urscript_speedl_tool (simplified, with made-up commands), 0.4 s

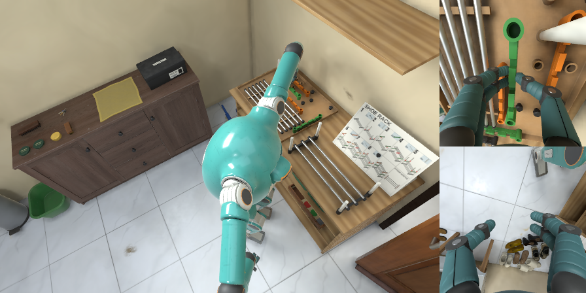R -52 1479 190, 0 100 2, 68 -2 74, 59, tips 0 -39 145, 12 37 146, -12 37 146. L 290 1311 1299, -12 99 -5, 89 14 44, 6, tips 0 11 145, 12 -12 146, -12 -12 146. Base. Camera 2115, -12 84 53, 99 14 0

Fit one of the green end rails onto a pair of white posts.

right: speedl(in_tool([0.000, 0.000, 0.000, 0.00, 0.00, 0.00]), a=5)
right: rq_move(134)
right: set_thumb([0.000, 0.000, 0.000])
right: set_index([0.000, 0.000, 0.000])
right: set_middle([0.000, 0.000, 0.000])
left: speedl(in_tool([-0.208, -0.054, -0.108, -0.01, 0.06, 0.36]), a=5)
left: rq_move(255)
left: set_thumb([0.000, 0.000, 0.000])
left: set_index([0.000, 0.000, 0.000])
left: set_middle([0.000, 0.000, 0.000])
set_base([0.000, 0.000, 0.000])
